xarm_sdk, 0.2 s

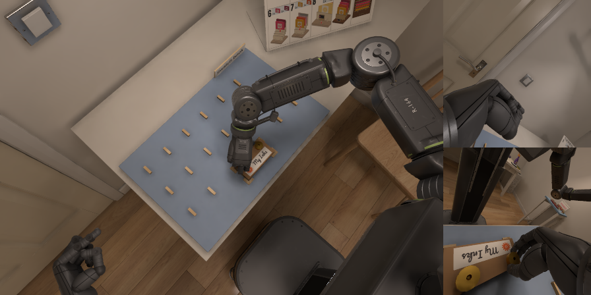R 443 -60 48, 0 -1 -100, -62 78 0, 17, tips 11 24 104, 20 54 105, 5 53 105, -8 34 52, -17 33 46. L 505 290 340, 25 -97 1, -97 -25 1, 0, tips 18 -37 67, 15 -40 105, 5 -37 63, -8 -34 56, -19 -32 50. Camera 342 179 868, 20 -26 -94, -74 -67 3
right.set_servo_cartesian([443.1, -59.9, 48.3, -179.8, -0.2, -141.5])
right.set_gripper_position(176)
right.move_thumb(11.2, 23.9, 104.2)
right.move_index(20.2, 53.8, 105.4)
right.move_middle(5.0, 52.5, 105.4)
right.move_ring(-8.2, 33.8, 51.8)
right.move_little(-17.3, 32.9, 46.5)
left.set_servo_cartesian([504.7, 290.1, 339.9, 40.4, -89.5, 64.0])
left.set_gripper_position(0)
left.move_thumb(18.1, -36.9, 67.4)
left.move_index(14.9, -39.8, 104.5)
left.move_middle(4.8, -36.9, 62.9)
left.move_ring(-8.2, -33.7, 55.6)
left.move_little(-19.1, -32.4, 50.0)

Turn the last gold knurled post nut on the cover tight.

right.set_servo_cartesian([443.9, -59.0, 48.7, -179.7, -0.3, -170.9])
right.set_gripper_position(17)
right.move_thumb(14.3, 37.9, 99.8)
right.move_index(18.8, 46.6, 103.3)
right.move_middle(4.7, 46.5, 103.0)
right.move_ring(-8.2, 33.8, 49.8)
right.move_little(-17.4, 33.0, 44.5)
left.set_servo_cartesian([504.4, 289.7, 340.3, 43.3, -89.5, 61.2])
left.move_thumb(18.1, -37.0, 67.4)
left.move_index(14.5, -39.5, 104.5)
left.move_middle(5.0, -36.7, 63.3)
left.move_ring(-8.0, -33.3, 56.3)
left.move_little(-18.8, -32.3, 50.7)
